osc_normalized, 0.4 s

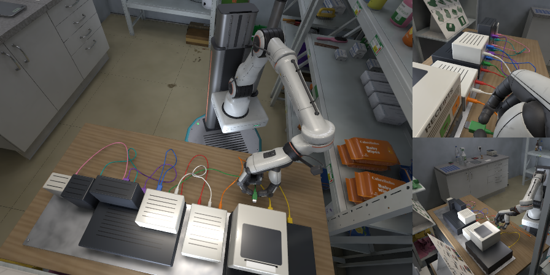R 669 -174 108, 44 -17 -88, -44 -90 -4, 2, tips 24 49 155, 26 81 157, 9 64 89, -14 61 79, -31 59 72. Base. Camera 854 -434 810, -54 18 -82, 24 97 5

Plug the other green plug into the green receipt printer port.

[0.043, 0.037, -0.014, 0.000, 0.000, 0.000, 1.00, 0.000, 0.000, 0.000, 0.000, 0.000, 0.000, 0.000, 0.000, 0.000, 0.000, 0.000, 0.000, 0.000, 0.000, 0.000, 0.000, 0.000, 0.000]
